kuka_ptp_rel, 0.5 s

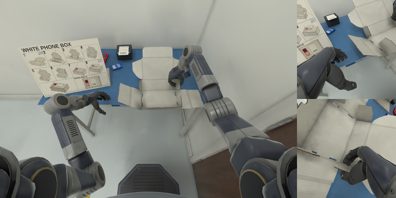R joints 11 59 -31 43 37 -88 -70, 625 -188 866, 2 -41 -91, 19 89 -40, 25, tips 16 28 123, 24 68 125, 6 68 125, -10 40 65, -22 39 59. L joints 15 11 13 104 35 -90 -14, 459 234 878, -2 -44 -90, -100 5 0, 78, tips 15 0 124, 21 -93 125, 4 -94 125, -13 -94 122, -27 -92 108. Torso joints 594. Base. Head 0 55. Camera 106 0 1445, 57 0 -82, 0 -100 0

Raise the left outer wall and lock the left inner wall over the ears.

R: PTP_REL {A1 -0.48, A2 -0.12, A3 -0.03, A4 0.17, A5 -0.10, A6 0.07, A7 0.56}
R: GRIP(15.4)
R: SET_thumb({thumb_x -0.7, thumb_y 1.6, thumb_z 1.7})
R: SET_index({index_x 0.0, index_y -4.6, index_z 0.6})
R: SET_middle({middle_x 0.0, middle_y -7.3, middle_z 0.4})
R: SET_little({little_x -0.2, little_y 0.0, little_z 0.9})
L: GRIP(78.6)
